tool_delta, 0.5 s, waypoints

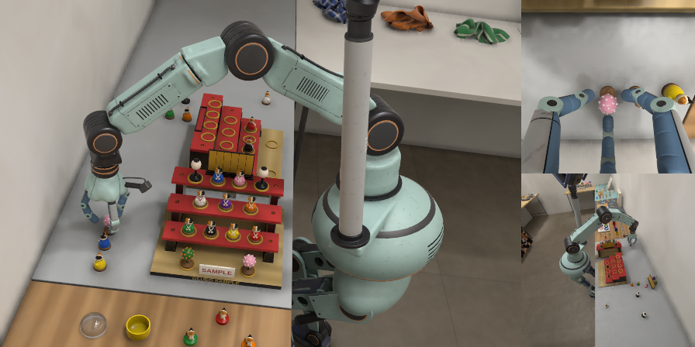R -245 1026 1030, 1 100 -1, -54 0 -84, 46, tips 0 -31 147, 26 16 147, -27 15 147. Base. Camera 1808, 7 63 77, 99 -11 0

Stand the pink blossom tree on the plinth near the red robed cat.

R500500499501500499463t500519496i480489494m521489494 B500500500
